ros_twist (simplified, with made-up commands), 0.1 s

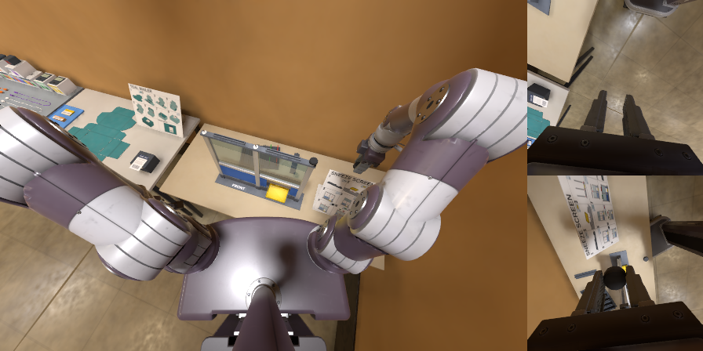R 343 -363 1270, 0 1 -100, -93 37 0, 35. L 170 377 1185, 3 22 -97, -100 -1 -4, 28. Base. Head 0 62. Camera 3 -9 1831, 47 0 -88, 0 -100 -1

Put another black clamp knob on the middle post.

right_twist: {linear: {x: -0.001, y: 0.011, z: 0.003}, angular: {x: 0.00, y: 0.00, z: 0.00}}
right_gripper: {position: 0.000}
left_twist: {linear: {x: -0.001, y: 0.010, z: -0.003}, angular: {x: 0.00, y: 0.00, z: 0.00}}
left_gripper: {position: 0.028}
cmd_vel: {linear: {x: 0.065, y: 0.159}, angular: {z: 0.00}}
head: {pan: 0.00, tilt: 0.00}
